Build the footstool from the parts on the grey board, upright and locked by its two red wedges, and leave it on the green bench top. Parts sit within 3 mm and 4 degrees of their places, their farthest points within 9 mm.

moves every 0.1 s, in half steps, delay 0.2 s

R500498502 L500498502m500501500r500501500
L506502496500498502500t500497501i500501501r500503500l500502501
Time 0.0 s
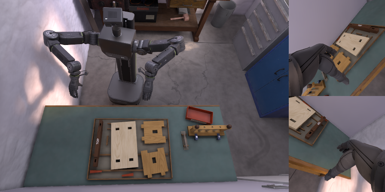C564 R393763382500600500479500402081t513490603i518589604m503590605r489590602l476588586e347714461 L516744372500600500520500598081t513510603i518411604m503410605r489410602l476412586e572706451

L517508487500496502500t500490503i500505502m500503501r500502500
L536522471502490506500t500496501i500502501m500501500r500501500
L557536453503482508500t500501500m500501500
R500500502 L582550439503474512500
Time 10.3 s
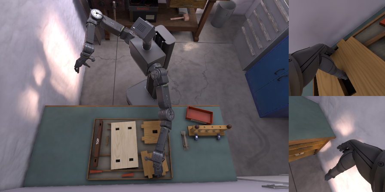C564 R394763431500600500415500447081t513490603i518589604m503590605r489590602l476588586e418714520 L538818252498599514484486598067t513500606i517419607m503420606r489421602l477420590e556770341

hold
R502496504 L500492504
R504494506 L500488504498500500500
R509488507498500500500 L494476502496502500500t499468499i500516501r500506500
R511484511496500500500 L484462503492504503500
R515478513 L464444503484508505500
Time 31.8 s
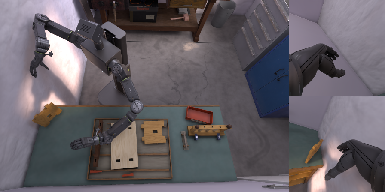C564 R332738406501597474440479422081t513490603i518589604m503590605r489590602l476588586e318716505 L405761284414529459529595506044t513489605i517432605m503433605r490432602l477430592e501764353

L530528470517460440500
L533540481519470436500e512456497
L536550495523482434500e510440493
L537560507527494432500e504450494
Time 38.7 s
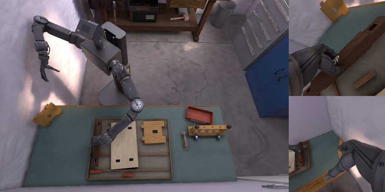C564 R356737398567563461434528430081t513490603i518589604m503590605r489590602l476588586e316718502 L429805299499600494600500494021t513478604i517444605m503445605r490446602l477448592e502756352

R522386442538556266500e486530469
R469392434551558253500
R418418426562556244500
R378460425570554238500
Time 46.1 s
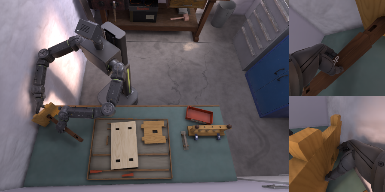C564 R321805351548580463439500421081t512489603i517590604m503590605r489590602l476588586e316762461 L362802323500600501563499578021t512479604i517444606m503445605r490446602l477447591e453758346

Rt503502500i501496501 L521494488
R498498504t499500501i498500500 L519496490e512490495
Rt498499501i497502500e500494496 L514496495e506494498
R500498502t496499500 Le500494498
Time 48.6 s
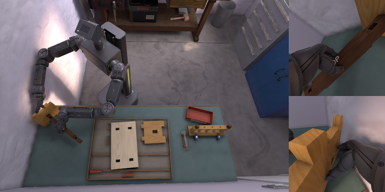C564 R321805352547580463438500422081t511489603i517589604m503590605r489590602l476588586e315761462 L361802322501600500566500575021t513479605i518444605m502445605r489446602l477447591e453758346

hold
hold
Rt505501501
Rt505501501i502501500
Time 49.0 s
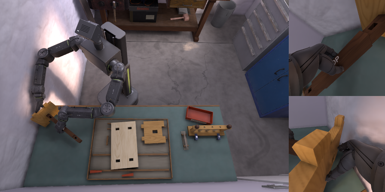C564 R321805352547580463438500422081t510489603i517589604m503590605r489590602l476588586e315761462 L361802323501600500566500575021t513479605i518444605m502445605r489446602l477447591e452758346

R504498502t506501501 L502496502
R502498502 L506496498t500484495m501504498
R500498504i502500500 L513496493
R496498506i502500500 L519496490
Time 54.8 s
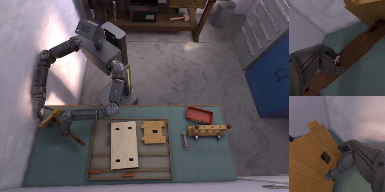C564 R325805349557569455438500422081t513489603i518589604m503590605r489590602l476588586e316766462 L369802317502600499566499575021t513479605i518444606m503445605r490446602l477447591e460758345

R510500497496500494500 L487496513
L487496511
L491496509
hold
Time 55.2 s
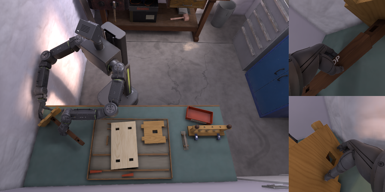C564 R327805348561564453438500421081t513489603i518589604m503590605r489590602l476588586e317768462 L367802318502600499566499575021t513479605i518444606m503445605r490446602l477447591e458757345

hold
L498496504
Ri501500500
hold
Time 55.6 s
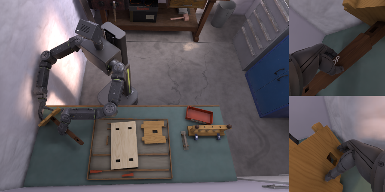C564 R327805348561564452438500421081t512489603i517589604m503590605r489590602l476588586e317768462 L366802319502600499566499575021t513479605i518444606m503445605r490446602l477447591e457757345

Li499510497m501503500
hold
hold
L502494502500500502500
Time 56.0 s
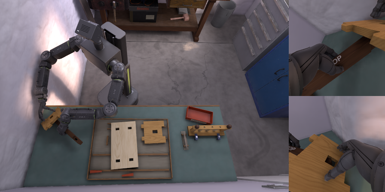C564 R327805348561564452438500421081t513489603i518589604m503590605r489590602l476588586e317768462 L366802319502600499566499575021t513479605i517444606m503445605r490446602l477447591e457757345

hold
hold
hold
hold
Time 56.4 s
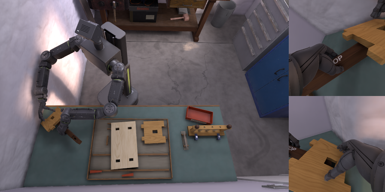C564 R327805348561564452438500421081t513489603i518589604m503590605r489590602l476588586e317768462 L366802319501600499566500575021t513479605i517444606m504445606r490446602l477447591e457757345

hold
hold
hold
hold
hold
hold
hold
hold
Lm500504498
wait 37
Li501510497m500503500r499501500
hold
hold
hold
hold
hold
hold
hold
hold
hold
Lm500504499r500502499
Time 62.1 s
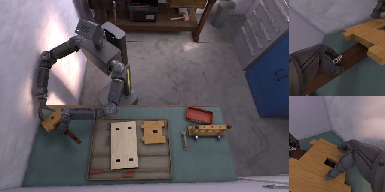C564 R327805348561564452438500421081t513489603i518589604m503590605r489590602l476588586e317768462 L366802319501600499566500575021t513479605i518444606m503445606r489446602l477447591e457757345

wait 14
R500496500502500504500
R500494494507498510500
R497492486512498519500
R496492478518496527500
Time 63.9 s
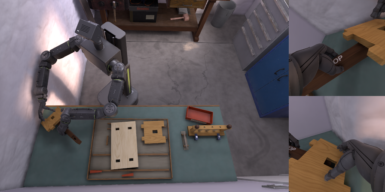C564 R327805348560565453438500421081t513489603i518589604m503590605r489590602l476588586e317768462 L366802319501600499566500575021t513479605i518445606m503445606r489446602l477447591e457757345

R494490472523496532500
R494492468525496536500e519456436
R495492466527498538500
R495496464527498540500
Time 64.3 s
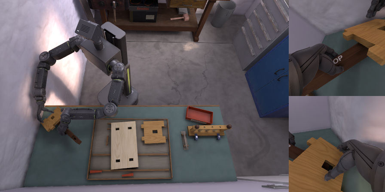C564 R325805344550577462440499420081t513489603i518589604m503590605r489590602l476588586e318764456 L366802319501600499566500575021t513479605i518445606m503445606r489446602l477447591e457757345

R497498466525498538500
R498500468523496534500
R500500476518498529500
R501498482514498521500
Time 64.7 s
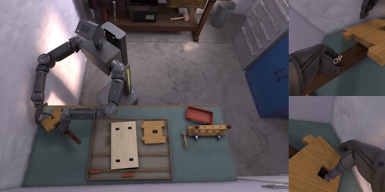C564 R324805338532592475442499419081t513489603i518589604m503590605r489590602l476588586e323757445 L366802319501600499566500575021t513479605i518445606m503445606r489446602l477447591e457757345

hold
hold
R500496502500500502500
hold
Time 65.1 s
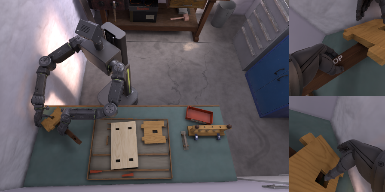C564 R323805335522596483443498418081t513489603i518589604m503590605r489590602l476588586e328754438 L366802319501600499566500575021t513479605i518445606m503445606r489446602l477447591e457757345

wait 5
R502502504
R506508504
R510516501500502500500
R514522497 Li499510497m500504498r501501500
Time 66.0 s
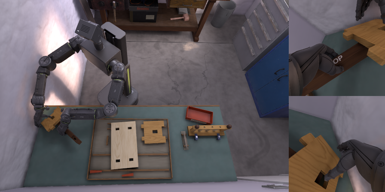C564 R323805335521596483443498418081t513489603i518589604m503590605r489590602l476588586e328754437 L366802319501600499566500575021t513479605i518445606m503445606r489446602l477447591e457757345

R514524497
R514524497
R512518497
R508510497
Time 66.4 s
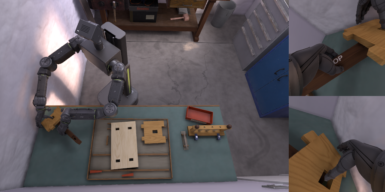C564 R325809334521596483442498419081t513489603i518589604m503590605r489590602l476588586e329756436 L366802319501600499566500575021t513479605i518445606m503445605r490446602l477447591e457757345

R506504500
hold
R502500504
Rt500510501i500491501m500494500r500494500l500496502
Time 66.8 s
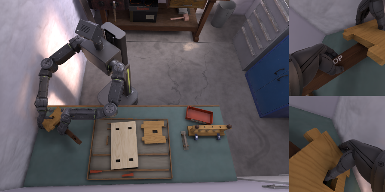C564 R326811333521596483442498419081t513489603i518589604m503590605r489590602l476588586e330757435 L366802319501600499566500575021t513479605i518445606m503445605r490446602l477447591e457757345

Rm500489500r500489500l500492504
Rt500510501i500493501m500488500r500488500l500492504
Rt500509501i500501501m500495500r500495500l500494503
Rt500511502i500494501m500499500r500499500
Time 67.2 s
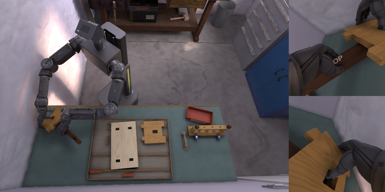C564 R326811333521596483442499419075t512495604i518583605m503582605r489582602l476582589e331757435 L366802319501600499566500575021t513479605i518445606m503445605r490446602l477447591e457757345

Rt501524501i499486501m500496500r500497500
Rt502538498i499477500m500492500r500495501
Rt502541496m500490500
Rr501494501
Ri500479500r501495500
Rt502539496m501490500
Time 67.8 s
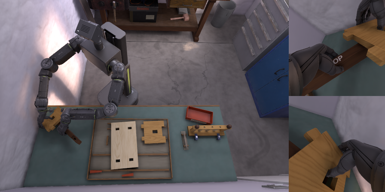C564 R326811333521596483442499418071t513498604i518581605m503581605r489581602l476578591e331757435 L366802319501600499566500575021t513479605i518444606m503445605r490446602l477447591e457757345

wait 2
R500496504498500498500
R498492504496500496500 L502494502
R496486506491500493500t501538496m500489500r500493501 L508494499
R495480508489502489500 L515494493500500502500
R495476508487502483500 L527494486502500504500
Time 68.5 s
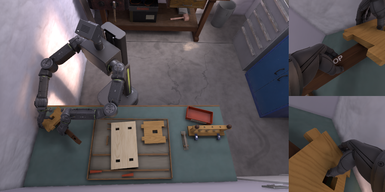C564 R326811333523596483442499418071t513498604i518581605m504582605r490582602l476578591e330757435 L366802319501600499566500575021t513479605i518444606m503445605r490446602l477447591e457757345

R495474508484500479500 L536494479
R497474508482500473500e484508523 L544494474504500504500
R497474508480500471500t496538496r500495500 L546494472504498506500
R498476506477500468500t494538496 L546494474505498508500
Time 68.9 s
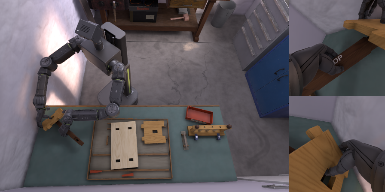C564 R326808333532591475441498419071t517498605i518582605m504581605r490581602l476578591e328758439 L370802316499600500566500575021t514479605i518444606m503445605r490446602l477447591e461757344

R502476504475498468500 L542494479507498510500
R506478502475500468500 L539496481509498511500
R508480499475500468500t503537497r501492501 L537496483511496515500
R514486495477500466500 L535496485511496517500
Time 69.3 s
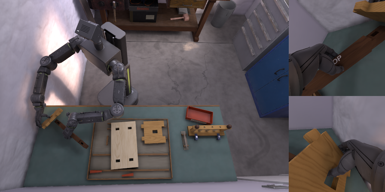C564 R326804333547580464441498419071t509499604i518582605m503582605r489583602l476578591e325761443 L377801312495600504565501576021t514479605i518444606m503445605r490446602l477447591e469758344

R519492490477498466500t505537497 L537498485513496517500
R523496488477498466500 L535496485513496517500
R525498486475498466500t506537497r500492501 L535498485511496517500
R525500486475498466500 L529496488509496515500t499484496r500502500
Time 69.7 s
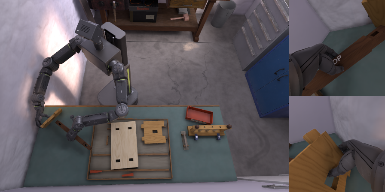C564 R329802331562564454442498419071t509498604i518581605m504582605r490583602l476578591e325768445 L383801309485598511564501577021t514479605i518444606m503445605r490446602l477447591e476759345

R527500486477498466500 L525496490507496511500
R527500486477498466500t505538496 L516496497507498508500
R525500486480498470500 L510496499
R519500490482500475500 Lr501503499
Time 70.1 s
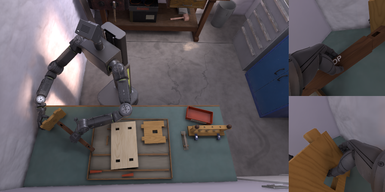C564 R334801328573544448443498418071t511498604i518581605m504582605r490582602l476578591e331777444 L387801307477596516562502579021t513479605i518445605m503445605r490446603l477446591e482760346

R514500495488500481500
R508498499t506537496r500493501
R504496502498500494500
hold
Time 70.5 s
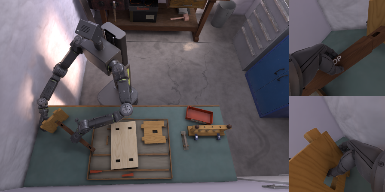C564 R337801326579528445443498418071t511498604i518582605m504582605r490582602l476578591e338783440 L388801306475595517562502579021t513479605i518445605m503445605r490446603l477446591e484760346

hold
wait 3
R500494506 L498496504
hold
hold
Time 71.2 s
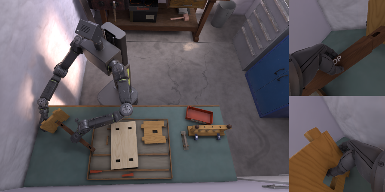C564 R337801325579526445443499418071t513498604i518582605m504582605r490582602l476578591e339784440 L388801306476595517562502579021t513479605i518445605m503445605r491446603l477446591e484760346

R500496506 L500496504t501483495r500502499l501500500
hold
hold
hold
R500498504
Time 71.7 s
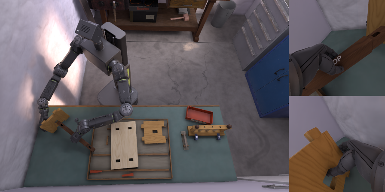C564 R337801326579526445443499418071t513498604i518582605m504582605r490582602l476578591e338784440 L388802306476595517562502579021t513479605i518445605m503445605r490446602l478446592e483760346

R500504504502498502500t502528499i499483501m500491500r500495501 L498496504498500498500
R500508504t501510501i500494501m500497500r500498500 L498496506496500494500
R500510506502498502500t500499500i500501500m500501500r500501500 L496494506493500492500e486490495
R500506506t501499500m500501500r500501500l500501499 L494494506493500490500
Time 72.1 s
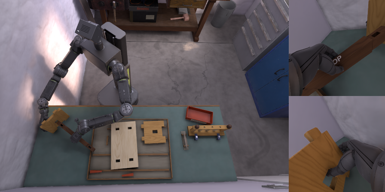C564 R337802326579527445443499418071t513498604i518582605m504582605r490582602l476578591e338784440 L388802307476596517562502579021t513479605i518445605m503445605r490446602l478446592e483760346

R500504506t502499500i500502500m500502500r500502500l500502499 L492494507493498489500
Rt501499500i500502500m500503500r500503500l500503499 L492496507493498489500
Rt501495500i500504500m500506500r500505500l499508497 L494496506493498489500
Rt500494499i500504500r500505500l500507497 L496496506493500492500
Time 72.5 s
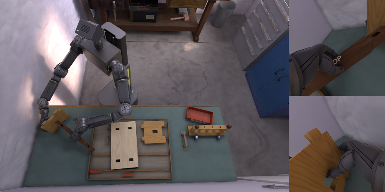C564 R337803326579528446444499417077t513495604i518584605m504584605r489584602l477577591e339784439 L387802307482597513561501579021t513479605i518445605m503445605r490446602l478446592e482759346

R502498504i500504499r500504500l500506497 L496496506496500494500
Ri500501500l500505497 L498496504498500496500
Rl500504498
hold
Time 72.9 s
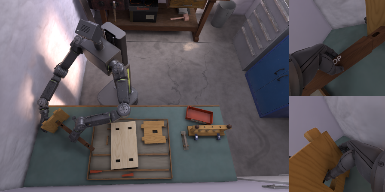C564 R337803326579528446444499417081t513489603i518589604m503589605r489590602l476585587e339784439 L386802307486599510561501579021t513479605i518445605m503445605r490446602l478446592e480758345

hold
R495498508 L500496504
R487498513
R480498522502500502500
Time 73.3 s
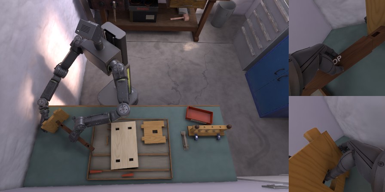C564 R337803326579528446444499417081t513489603i518589604m503589605r489590602l476588586e339784439 L387802307487599510561500579021t513479605i518445605m503445605r490446602l478446592e479758345

R476496528502500506500
R483496533507500511500t500501500
R495496539511502517500e451482544
R512496545520502527500e434460555 L498496506
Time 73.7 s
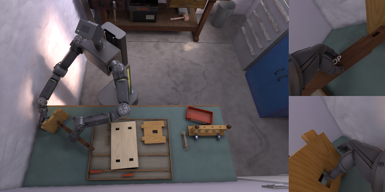C564 R334804329579530446444499417081t513489603i518589604m503589605r489590602l476588586e337784441 L386802307487599510561500579021t513479605i518445605m503445605r490446602l478446592e479758345

R524498550527504534500e424432556 L497496508
R532498550527504536500e433418541 L493496511
R535500541525504532500e450418526 L493496509t502483495m500503499l499500500
R530500528516502521500e473444508 L493496509
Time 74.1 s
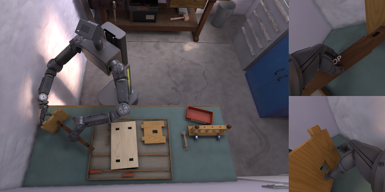C564 R335804336571548449442500418081t513490603i518589604m503589605r489590602l476588586e327779450 L386802308487599510561500579021t513479605i518445605m503445605r490446602l478446592e479758345

R523498514509500511500 L493496509
L493496509
hold
L496496506500500502500
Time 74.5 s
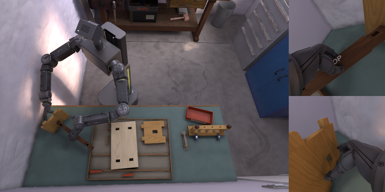C564 R339805340564561453441500419081t513490603i518589604m503589605r489590602l476588586e320768454 L385802309487599510561500579021t514479605i518445605m503445606r490446602l477446592e478758345

hold
R502498502 L500496504
hold
hold
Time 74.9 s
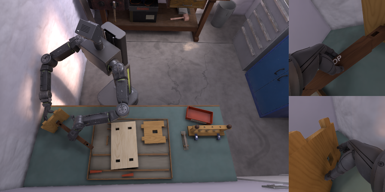C564 R339805340564561454441500419081t513490603i518589604m503589605r489590602l476588586e320767454 L384802310486599510561501579021t514479605i518445605m503445606r490446602l477446592e478758345

hold
hold
hold
R504498504
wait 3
